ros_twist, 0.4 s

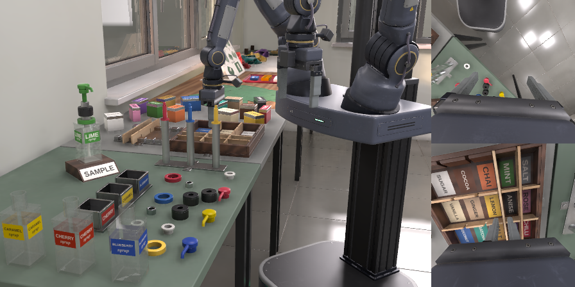R 369 -254 80, 0 0 -100, 74 68 0, 19. L 409 238 259, 0 0 -100, 0 100 0, 110. Base. Camera 1134 1141 495, -46 -84 -29, -87 49 0

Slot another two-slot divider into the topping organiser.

right_twist: {linear: {x: 0.144, y: -0.197, z: 0.052}, angular: {x: 0.00, y: 0.00, z: -1.44}}
right_gripper: {position: 0.021}
left_twist: {linear: {x: 0.001, y: -0.001, z: 0.000}, angular: {x: 0.00, y: 0.00, z: 0.00}}
left_gripper: {position: 0.110}
cmd_vel: {linear: {x: 0.000, y: 0.000}, angular: {z: 0.000}}
